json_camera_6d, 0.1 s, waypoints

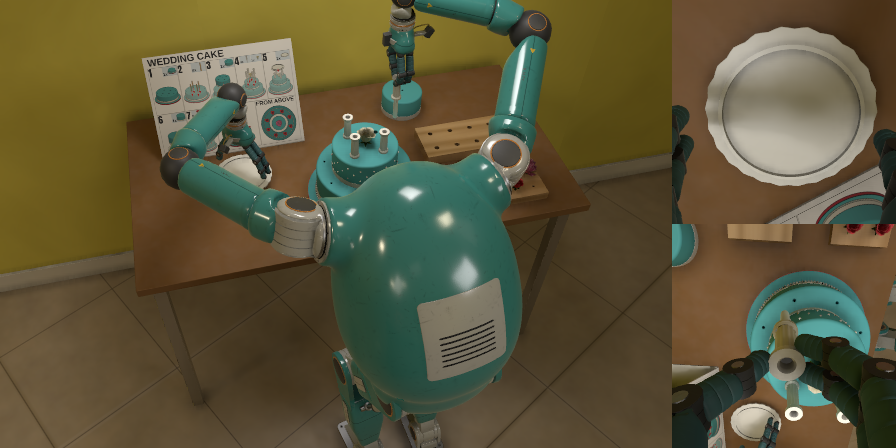R 156 -374 1708, 0 65 76, 34 71 -61, 16, tips 0 -17 145, 12 16 147, -12 17 147. L -262 -168 1885, 0 65 76, -90 -33 29, 126, tips 0 75 146, 12 -75 147, -12 -75 147. Base. Camera 2104, 0 -65 -76
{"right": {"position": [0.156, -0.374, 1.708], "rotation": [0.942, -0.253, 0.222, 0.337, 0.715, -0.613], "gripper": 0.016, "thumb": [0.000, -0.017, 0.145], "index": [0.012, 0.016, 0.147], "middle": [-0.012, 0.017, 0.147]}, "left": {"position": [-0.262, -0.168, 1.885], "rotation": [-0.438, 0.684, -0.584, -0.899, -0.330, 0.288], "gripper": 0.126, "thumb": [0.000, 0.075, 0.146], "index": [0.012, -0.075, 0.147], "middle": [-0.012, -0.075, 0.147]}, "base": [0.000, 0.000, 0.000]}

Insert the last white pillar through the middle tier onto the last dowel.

{"right": {"position": [0.129, -0.362, 1.699], "rotation": [0.914, -0.297, 0.276, 0.405, 0.694, -0.595], "gripper": 0.002, "thumb": [0.000, -0.009, 0.142], "index": [0.012, 0.009, 0.145], "middle": [-0.012, 0.010, 0.144]}, "left": {"position": [-0.262, -0.168, 1.886], "rotation": [-0.448, 0.682, -0.579, -0.894, -0.339, 0.293], "gripper": 0.126, "thumb": [0.000, 0.075, 0.146], "index": [0.012, -0.074, 0.147], "middle": [-0.012, -0.073, 0.147]}, "base": [0.000, 0.000, 0.000]}
